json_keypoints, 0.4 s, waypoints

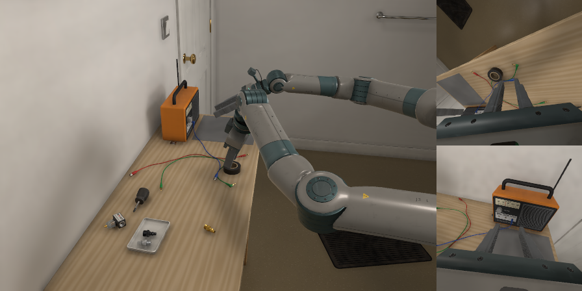R 804 -568 971, 86 6 -50, 7 -100 0, 54. L 715 -226 958, 24 -34 -91, 31 91 -27, 29. Base. Camera 622 743 1559, 12 -86 -49, -99 -14 1
{"right": {"points": [700.7, -575.3, 1030.6, 801.7, -530.9, 970.8, 807.1, -604.3, 970.7]}, "left": {"points": [686.6, -184.2, 1067.0, 722.5, -203.2, 951.5, 707.5, -248.0, 964.6]}, "base": [0.0, 0.0, 0.000]}

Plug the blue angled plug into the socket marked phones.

{"left": {"points": [687.6, -193.8, 985.1, 744.3, -207.1, 877.3, 713.8, -245.5, 877.2]}, "base": [-0.1, 0.1, 0.000]}
